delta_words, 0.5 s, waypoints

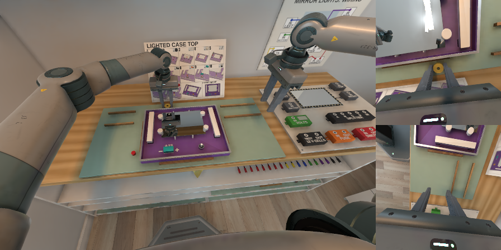R 318 405 440, 0 100 0, -10 0 99, 50. L -111 553 587, 0 100 0, -100 0 -10, 33. Base. Camera 577, 0 77 63, 100 0 0

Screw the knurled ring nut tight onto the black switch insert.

R left 1 tipaway 0 L right 30 up 60 near 40 ccw 5 close 10 B500500500
